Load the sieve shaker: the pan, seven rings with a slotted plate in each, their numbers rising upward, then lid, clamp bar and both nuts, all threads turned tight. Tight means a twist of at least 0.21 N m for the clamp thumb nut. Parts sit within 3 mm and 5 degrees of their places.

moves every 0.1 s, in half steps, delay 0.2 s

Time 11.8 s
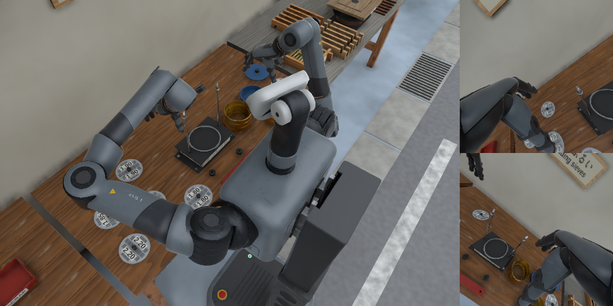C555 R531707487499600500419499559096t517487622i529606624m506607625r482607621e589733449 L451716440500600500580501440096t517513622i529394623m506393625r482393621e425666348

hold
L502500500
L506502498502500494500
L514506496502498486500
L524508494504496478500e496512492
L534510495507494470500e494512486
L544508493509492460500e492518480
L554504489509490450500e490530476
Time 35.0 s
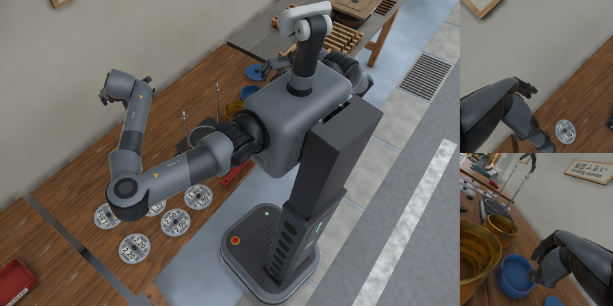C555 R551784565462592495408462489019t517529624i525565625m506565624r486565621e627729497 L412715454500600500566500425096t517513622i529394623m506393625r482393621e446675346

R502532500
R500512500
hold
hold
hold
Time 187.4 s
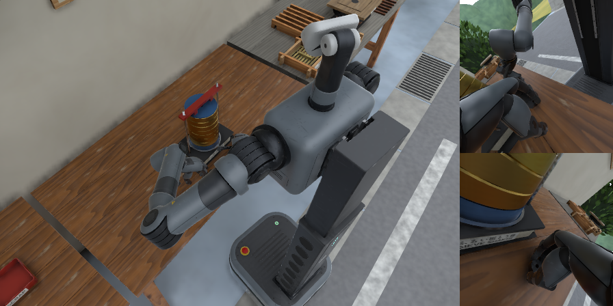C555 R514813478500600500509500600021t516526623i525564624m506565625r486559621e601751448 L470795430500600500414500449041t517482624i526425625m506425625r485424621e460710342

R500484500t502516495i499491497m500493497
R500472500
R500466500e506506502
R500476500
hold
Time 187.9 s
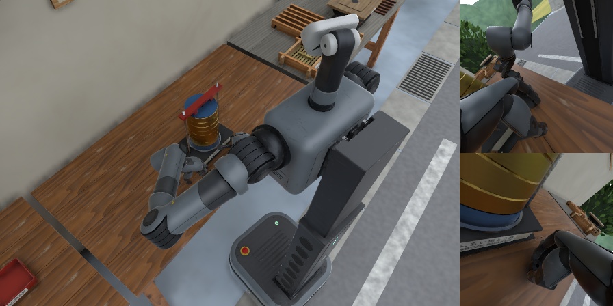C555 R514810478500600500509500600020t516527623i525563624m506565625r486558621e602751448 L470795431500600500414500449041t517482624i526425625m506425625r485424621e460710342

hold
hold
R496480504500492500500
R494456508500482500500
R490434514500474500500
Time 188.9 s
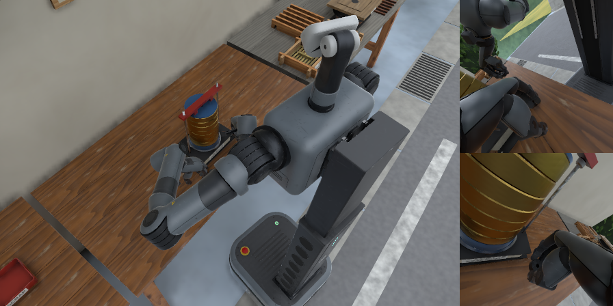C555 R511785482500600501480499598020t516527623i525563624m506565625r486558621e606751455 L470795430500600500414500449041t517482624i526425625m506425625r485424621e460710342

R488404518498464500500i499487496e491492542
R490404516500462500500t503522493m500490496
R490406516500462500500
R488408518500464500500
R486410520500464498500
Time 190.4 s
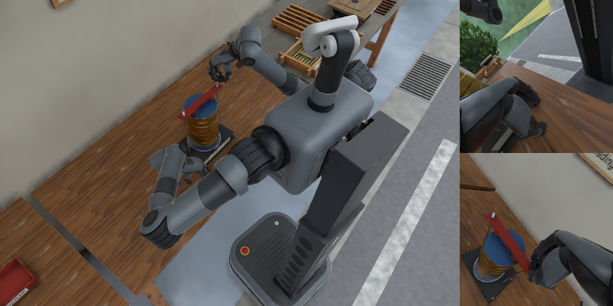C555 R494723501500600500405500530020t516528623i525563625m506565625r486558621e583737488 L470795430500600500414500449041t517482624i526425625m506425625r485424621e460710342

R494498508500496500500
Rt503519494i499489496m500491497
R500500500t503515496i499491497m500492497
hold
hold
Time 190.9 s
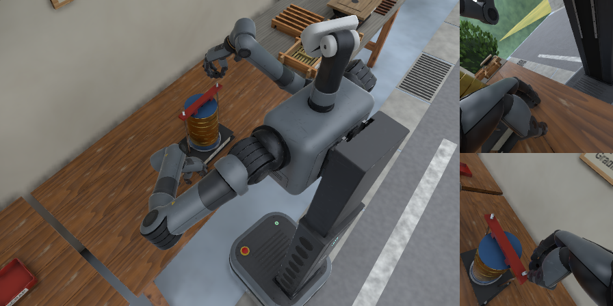C555 R491723504500600500402500522020t516528623i525563625m506565625r486558621e580734491 L470795430500600500414500449041t517482624i526425625m506425625r485424621e460710342

R502510502
R504518502
R504522502
R502522502
R500522500
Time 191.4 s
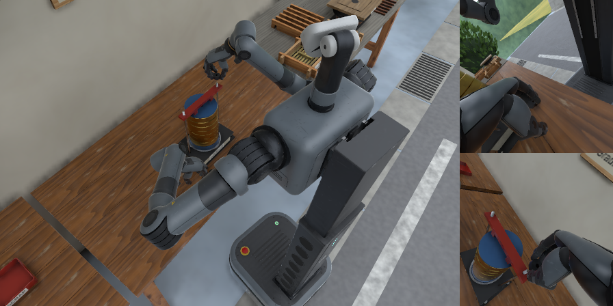C555 R491725504500600500402500522020t517527623i525564625m506565625r486558621e582735490 L470795430500600500414500449041t517482624i526425625m506425625r485424621e460710342

R500520500
R500512500
R500506500
R500504500
hold
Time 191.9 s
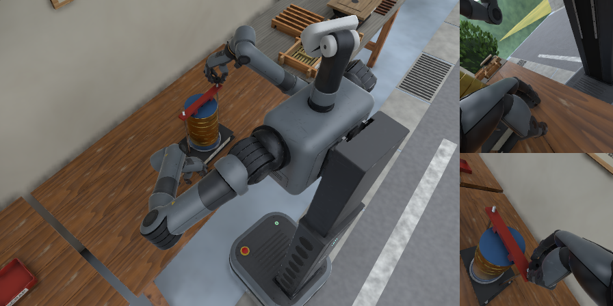C555 R491730505500600500402500522020t517527623i525564625m506565625r486558621e584737488 L470795430500600500414500449041t517482624i526425625m506425625r485424621e460710342

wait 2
R500500500
R500504500
R502508500
R502510500t501516496
R500510500
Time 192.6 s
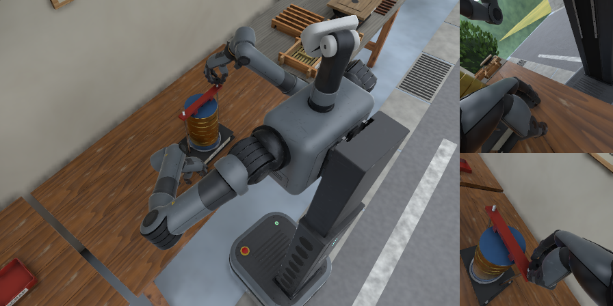C555 R491731505500600500402500522020t517527623i525564625m506565625r486558621e585737488 L470795430500600500414500449041t517482624i526425625m506425625r485424621e460710342

R500510498
R502508498
R502508500
R500510500
R500510500
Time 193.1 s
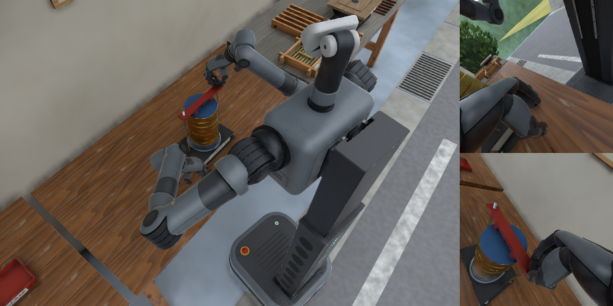C555 R491734505500600500402500522020t516527624i525563624m506565625r486558621e586738487 L470795430500600500414500449041t517482624i526425625m506425625r485424621e460710342

R502508500t503517495
R502508500t503520494i499490497m500492497
R500500500t503522493i499488496m500491497
Rt504523493
Rm500490497
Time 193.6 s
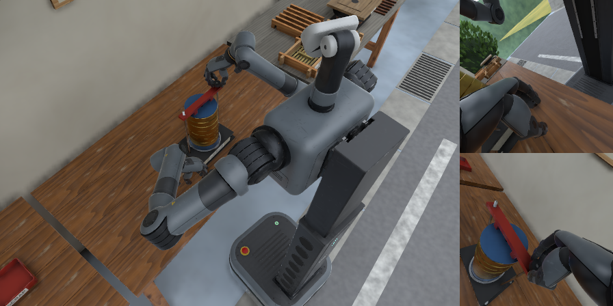C555 R491735505500600500403499522020t516527623i525563624m506565625r486558621e587738487 L470795430500600500414500449041t517482624i526425625m506425625r485424621e460710342

hold
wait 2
R502500500t503518495i499490497m500492497 L512504510t500499500i500501500r500501500
Rt503515495i499492497 L526508525m500501500
Rt503516495i499491497 L539514539
Rt503519494i499489497 L549520549
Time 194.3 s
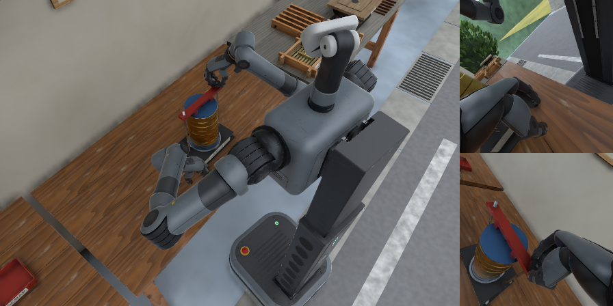C555 R491735505500600500403500522020t516528624i525563624m506565625r486558621e587738487 L471796432500600500414500449040t517482624i526425625m506425625r485424621e460711342

Rt503522494m500491497 L551524557
Rt503523493i499488496 L547528559
Rt503522493 L533526551
Rt503519494i499489496 L517522536
Rt503521493i499488496 L508514520
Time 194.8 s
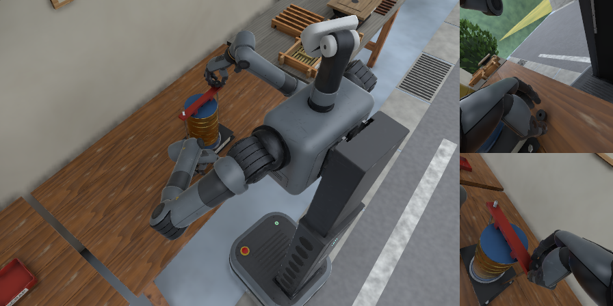C555 R491735505500600500402500522020t516528623i525563625m506565625r486558621e587738487 L484803446500600500414500449039t517481624i526426625m506426625r485425621e462722353

Rt503522493i499487496m500490496 L504506508
L502502502
Rt503515496i499491497m500492497
Rt503516495
Rt503519495i499489497m500491497
Rt503522493i499487496m500490496 L500502498
L498514496
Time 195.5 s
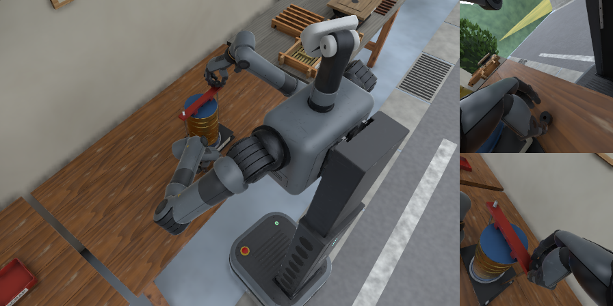C555 R491735505500600500402500522020t516528623i525563624m506565625r486558621e587738487 L485805450500600500414500449039t517481624i526426625m506426625r485425621e464726358

L496526496
L496532498
L498528498
L500518500
L502508500
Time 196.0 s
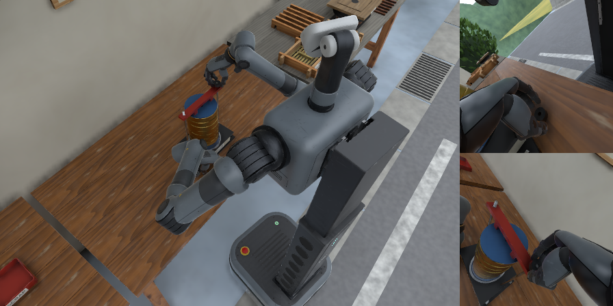C555 R491735505500600500402500522020t516528623i525563625m506565625r486558621e587738487 L484811449500600500414500449039t517481624i526426625m506426625r485425621e465727359

L500502500
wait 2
L500502500t500497500i500504500m500503500r500503500
L502504500t500495500i499506500m500505500r501506500
L502504500i499506500m500505500
Lt500496500i499506500m500505500r501506500
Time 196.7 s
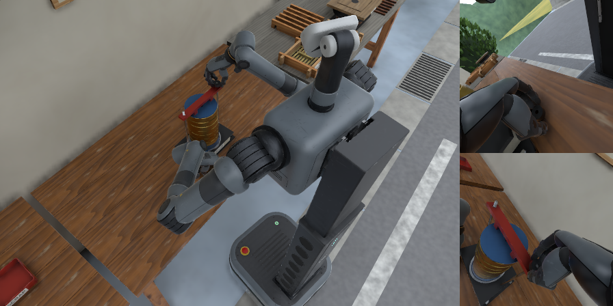C555 R491735505500600500402500522020t516528623i525563625m506565625r486558621e587738487 L484813449500600500414500449038t517481624i526427625m506426625r485425621e465728359

Lt500496500i499506500m500505500r501506500
Lt500496500i499506500m500505500r501506500
Lt500496500i499507500m500505500r501506500
Lt500501500i500502499m500505500r501506500
Lt500492498i500506498m500502499r500505500
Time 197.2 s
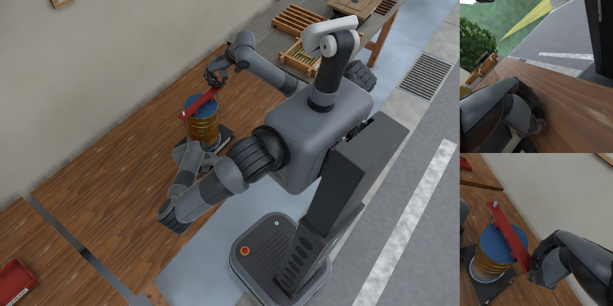C555 R491735505500600500402500522020t516528623i525563625m506565625r486558621e587738487 L484814449500600500414500449024t517475624i525436625m506434625r486435621e466728360

Lt501482495i499509496m500503498
Lt502474492i499513496m500504498
L500498500m500506498
L500492500t504477493i499514495m500508497r500501500
L500482500
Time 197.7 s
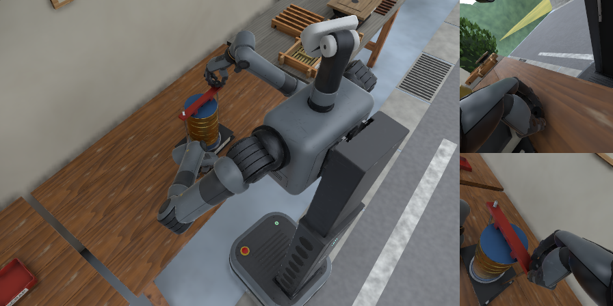C555 R491735505500600500402500522020t516528623i525563625m506565625r486558621e587738487 L484814449500600500414500449020t516473623i525438625m506435625r486442621e466728360

L500472500
L502466500
L502476500
Rt503519494i499489496m500491497
Rt504521494i499488496
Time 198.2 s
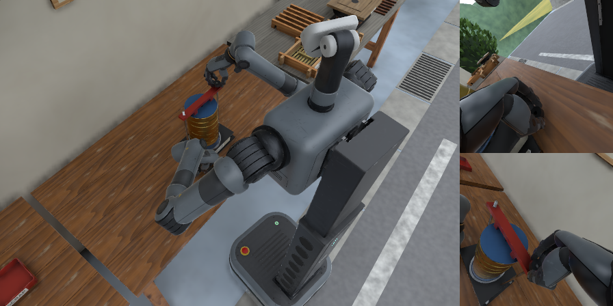C555 R491735505500600500402500522020t516528623i525563625m506565625r486558621e587738487 L484808449500600500414500449020t516472623i525438625m506435625r486442621e464726358

Rt504522493i499487496
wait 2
L506476494500494500500
L512450488500486500500
L512424484500478500500
Rt503520494i499489496 L512406484500474500500
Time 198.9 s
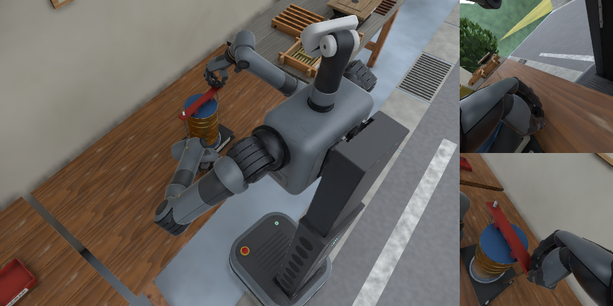C555 R491735505500600500402500522020t517528623i525563625m506565625r486558621e587738487 L485805449500600500415500447020t516472623i525438625m506435625r486442621e464725356

Rt503522493i499487495m500490496 L504394490500470500500
L496390496500468498500
L488390506500468498500
L484390514498470500500
L484392522498470500500
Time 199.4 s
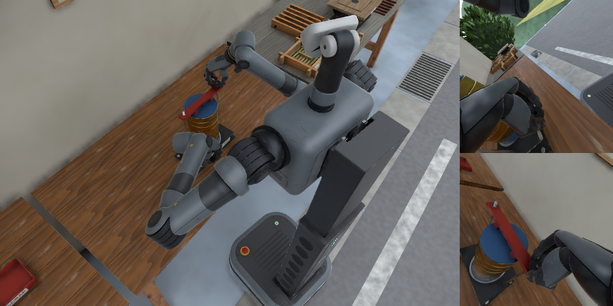C555 R491735505500600500402500522020t516528623i525563624m506565625r486558621e587738487 L486779446500600500431500428020t516472623i525438625m506435625r486442621e462715343

L481394530500468500500
L483398538500466500500t505478493
L487402544500464498500
L491410546500464498500
L493422546498464500500
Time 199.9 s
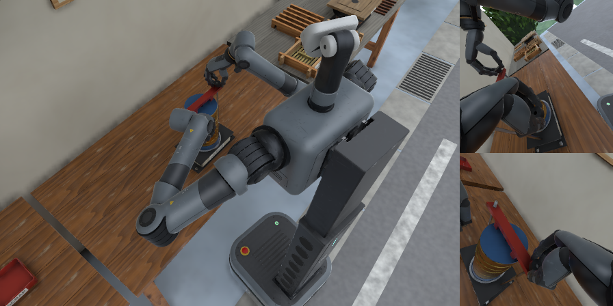C555 R491735505500600500402500522020t516528623i525563624m506565625r486558621e587738487 L482753451500600500453500412020t516472623i525438625m506435625r486442621e457707343

L489434542500462500500
L483446534500462500500
L477460526500462500500
L472468521500464500500
L466476515500464500500
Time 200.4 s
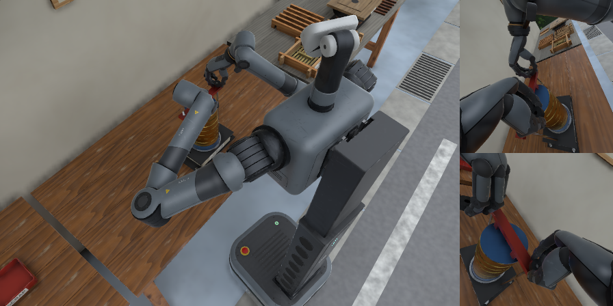C555 R491735505500600500402500522020t516528623i525563624m506565625r486558621e587738487 L478730464500600500490500400020t518473623i525438625m506435624r486442621e452707356

L458482511500462502500
L452488509500462502500
L452492507500464500500
L458496505500472500500
L468498503500480500500
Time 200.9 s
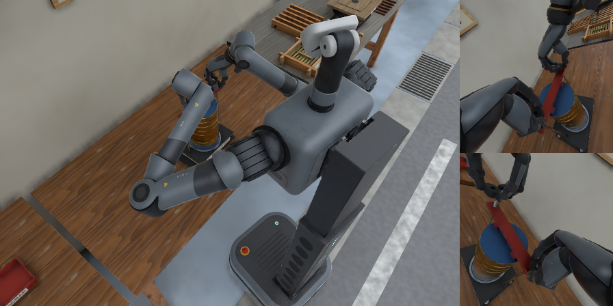C555 R491735505500600500402500522020t516528623i525563624m506565625r486558621e587738487 L468724468500600500526500403020t518473623i525438625m506435624r486442621e450706362

L482498502500488502500
L494498500500494502500
Rt504519495i499489497m500491497
Rt504521494 L500500500
Rt504522493i499488496
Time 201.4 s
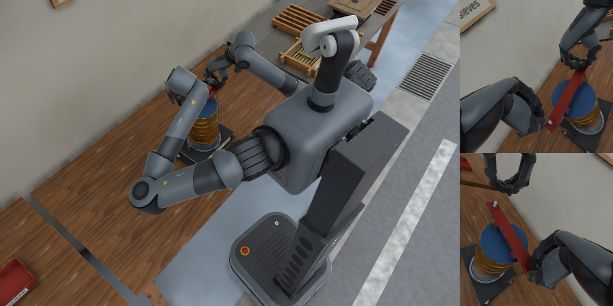C555 R491735505500600500402500522020t516528623i525563624m506565625r486558621e587738487 L460723469500600500542500409020t518473623i525438625m506435624r486442621e450706363

hold
Ri499487495m500490496
hold
Rt503515496i499491497m500492497
Rt503517495i499490497
Rt503520494i499489497m500491497 Lt502478493
Rt503522493i499487496 L502500498
hold
Rm500490496
Rt503519494i499489496m500491496
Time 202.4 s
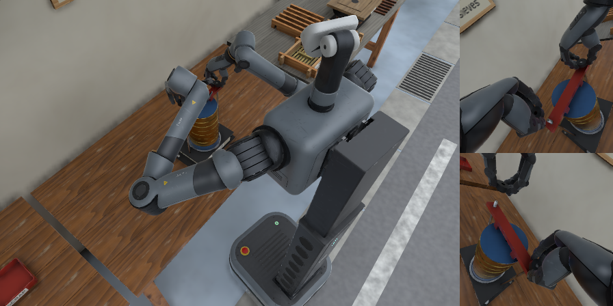C555 R491735505500600500402500522020t517528624i525563625m506565625r486558621e587738487 L460723469500600500543500410020t517473623i525438625m506435624r486442621e450706363

Rt502515496i499491497m500492497
Rt503516495i499490497 L504504500
Rt502515496i499491498 L506514498
Rt503517495i499490497 L506520496
Rt503520494i499488496m500491497 L504520498
Rt503522493i499487496m500490497 L502520500
L500522500
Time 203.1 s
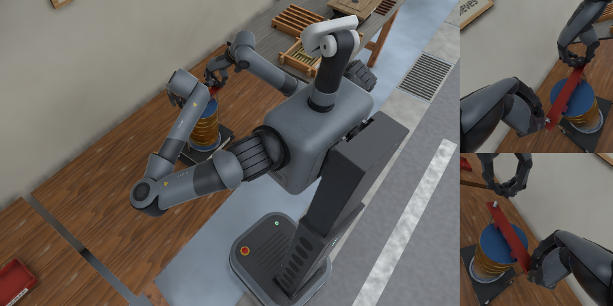C555 R491735505500600500402500522020t517528623i525563625m506565625r486558621e587738487 L461726469500600500543500410020t517473623i525438625m506435624r486442621e451707362

Rt503519494i499489496m500491497 L500520500
Rt503521494i499488496 L500510500
Rt503522493i499487495m500490496 L500504500
Rt503519495i499489497m500491497
Rt503516496i499491497m500492497
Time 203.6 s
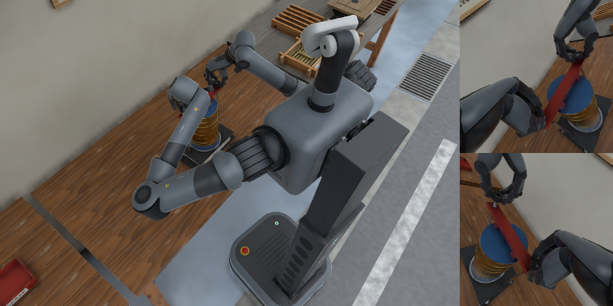C555 R491735505500600500402500522020t516528623i525563625m506565625r486558621e587738487 L461731469500600500543500410020t517473623i525438625m506435624r486442621e452709361

Rt503518495i499489497m500491497
Rt503521494i499488496
Rt503522493i499487496 L502500500
L502504500
Rm500490496 L502508500
L500510500
L500510500
L502510500
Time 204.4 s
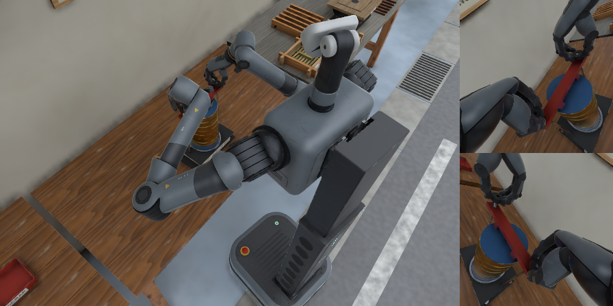C555 R491735505500600500402500522020t516528624i525563625m506565625r486558621e587738487 L461732469500600500543500410020t517473623i525438625m506435624r486442621e452709361

L502510500
L502508500
L502508500
L502508500t504478493m500509496
L502508500
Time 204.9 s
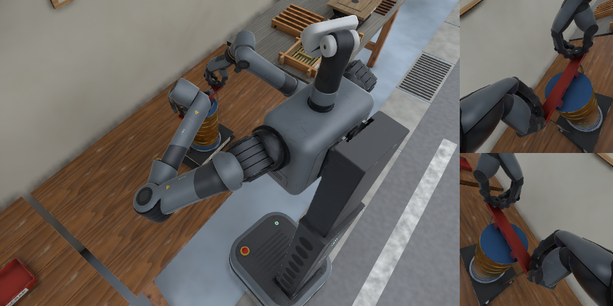C555 R491735505500600500402500522020t516528624i525563625m506565625r486558621e587738487 L461735469500600500543500410020t517473623i525438625m506435624r486442621e453710360

Rt503519494i499489496m500491497 L502508500
Rt503522493i499487495 L502500500500500500500
Rm500490496
hold
hold
hold
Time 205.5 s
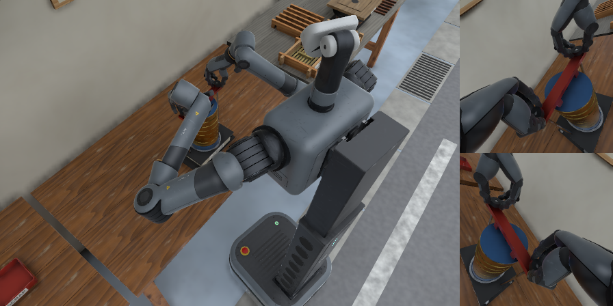C555 R491735505500600500402500522020t516528624i525563624m506565625r486558621e587738487 L461735469500600500543501410020t517473623i525438625m506435624r486442621e453711360

hold
R502498500t502519494i499489496m500492497 L502498498t504481495i499511497m500507498
R502496500t501508498i500495499m500496499 Lt502492498i500505499m500503499
Rt500499500i500501500m500501500 L502498500t500501500i500500499m500500499
R500496498t500499500r500501500 L498498498t500501500i500499500m500499500r500499500
R492500482t500499500i500502500m500502500r500503500 L480500488498500498500t500502500i500499500m500499500r500497500
R487504464t500498500i500502500m500502500r500504500 L462502477t500502500i500498500m500498500r500496500
R485502452t500496500i500504500m500504500r499506500 L471504469t499504500i500497499m500496500r499494500
R489500452t500495500i501506500m500504499r499509500 L495502468i501495499m500495500r499491500
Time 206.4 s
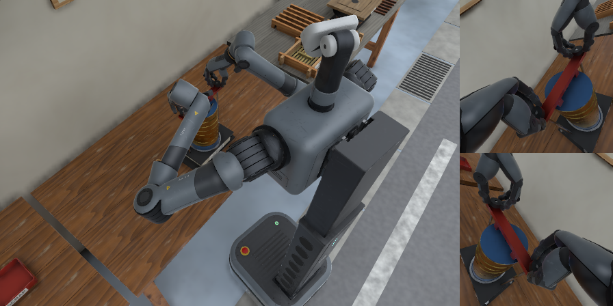C555 R491735504500600500403500522023t516526624i525565625m506567625r486558621e586738487 L461735468500600500542500409024t517475623i525436625m506434624r486442621e453710359

R513500474r499507499 L522500486i501495499r499490500
R536500507t501499500r499508500 L542498509t500501500r499492500
R535500539r500504500 L558498525
R527500559 L559498527i499508499
R519500564 L560500525i499508499
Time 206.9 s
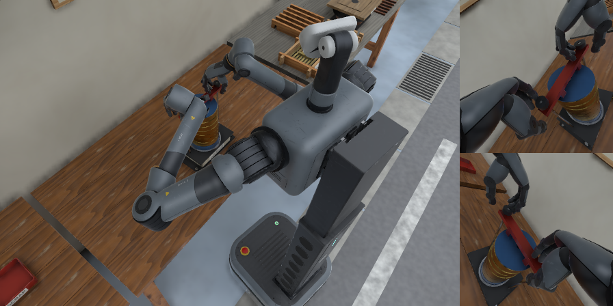C555 R491735496500600500402500522034t516521624i526571625m506572624r485573621e587740484 L459736464501600500543500410038t516479623i527420625m506429624r485430621e454709355

R515500560m500495500 L550500525i500503500m500508499
R489498538m500495500 L502498524m500506499r500504499
R466500511m500499500 L448498519m500501500r501506499
R461500473i500497500 L428500501r500503499
R471500443i500499500 L434502477r500501500
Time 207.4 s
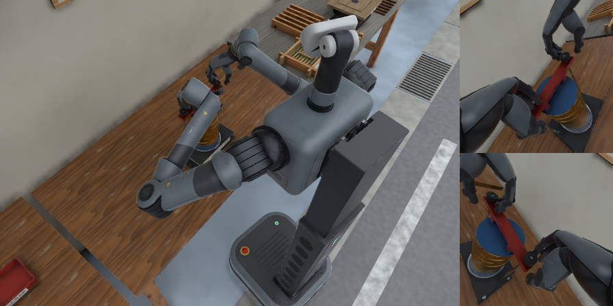C555 R493735510500600500402500522034t517522624i526574625m506572625r485572621e588738488 L468736471500600499543499410034t517479623i526428624m506429624r485426622e453713365

R487498428 L463500453m500499500r500499500
R499500430i500501500 L491500446t496493499r500499500
R521500464 L521500472t499497500
R538500507 L540500507
R537500541 L556500525
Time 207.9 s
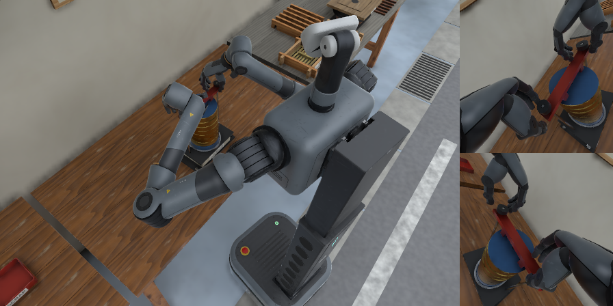C555 R488735496500600500403500522034t517521624i526571625m506572625r485572621e584739485 L456736464501600500543499410035t517479624i526428624m506428624r485428621e454709354

R527500557 L561500527i499509499
R519500562r500495499 L560498523i499509500
R513498560m500494499r500498500 L548498523i500503500m500507499
R489498540m500495499 L502500524i500499500m500506499
R464500511i500495500m500499500 L450502521m500502500r501507499e492486504
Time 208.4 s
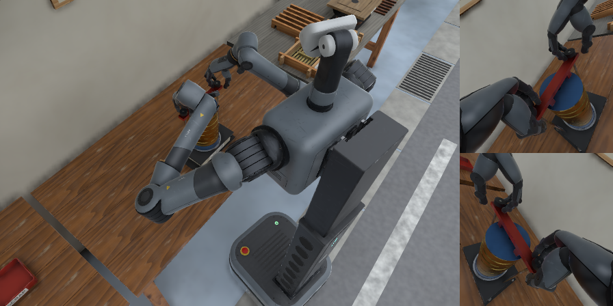C555 R494735503500600500402500522037t517522624i526572625m506577626r485573621e589739487 L466736468500600500543500410036t516478624i526428624m506422625r485427621e454713361

R461500471i500497500 L428500501m500499500e492476478
R473500443i500499500 L434500477m500499500r500501500
R489498426 L463500453
R499500430 L491500446t496493499r500499500
R519500466 L521500472t499497499
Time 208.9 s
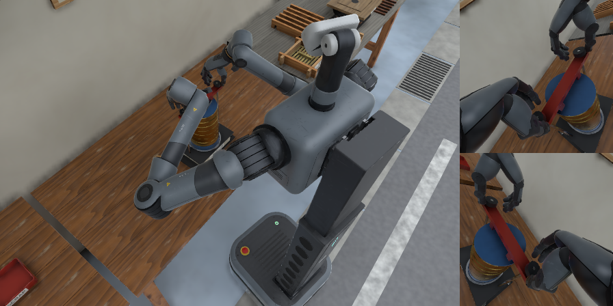C555 R489735505500600500403500522037t515518624i526571625m506572625r485572621e585737487 L458736470501600499542499409040t520484624i526428624m506428625r485429621e452710361

R536500507 L542500507t500499500
R537500541 L555500527
R527500557r500499500 L561500527t501501500i499509499
R519500560r500496499 L560500523i499509500
R515498558 L550500523i500502500m500507499
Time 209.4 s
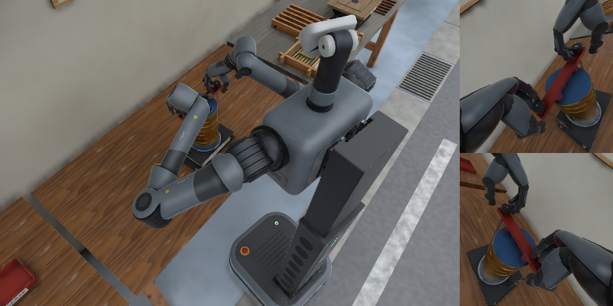C555 R492735497500600500402500522033t517521624i526571625m506572625r485575622e589739485 L460736465501600500543500410037t516478623i526421625m506428624r485428621e453710357

R489498540m500495499 L502500524i500499500m500506499
R464500513m500499500 L450500521m500501500r501507499
R461500473 L430500501r500503500
R473500443 L436500477r500501500
R489498426 L463500453t497498500r500499500
